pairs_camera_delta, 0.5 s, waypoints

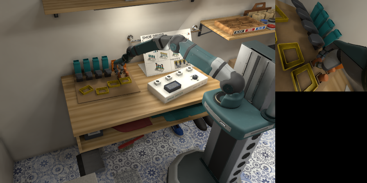R -135 -136 1615, -2 78 62, -77 -40 49, 14, tips 15 31 124, 24 60 125, 6 61 126. Base. Camera 1751, 1 -78 -62

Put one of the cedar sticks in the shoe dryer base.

position x=+49 y=-51 z=-37 rotation rx=-0.1 ry=-0.2 rz=-0.6 grip=-14 thumb thumb_x=+1 thumb_y=+15 thumb_z=-4 index index_x=-1 index_y=-7 index_z=-2 middle middle_x=+0 middle_y=-8 middle_z=-3 | base forward=+0 left=+0 turn_left=+0.0
